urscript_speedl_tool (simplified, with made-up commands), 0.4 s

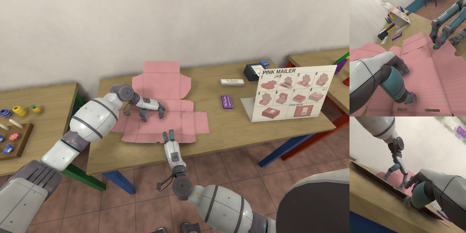R -31 727 362, -13 64 75, -12 -77 63, 28, tips 21 51 152, 37 104 158, 5 96 150. L -130 730 522, 0 100 0, -95 0 -31, 74, tips 22 -10 153, 30 -103 154, 5 -105 154. Base. Head -9 54. Camera 1532, 0 81 59, 100 0 0

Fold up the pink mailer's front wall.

right: speedl(in_tool([0.000, 0.000, 0.000, 0.00, 0.00, 0.00]), a=5)
right: rq_move(202)
right: set_thumb([0.011, 0.006, -0.006])
right: set_index([0.000, 0.000, 0.000])
right: set_middle([0.000, 0.034, -0.003])
left: speedl(in_tool([0.000, 0.000, 0.000, 0.00, 0.00, 0.00]), a=5)
left: rq_move(130)
left: set_thumb([0.000, -0.003, 0.000])
left: set_index([0.000, -0.003, -0.001])
left: set_middle([0.000, 0.000, 0.000])
set_base([0.000, 0.000, 0.000])
set_head([0.00, 0.00])
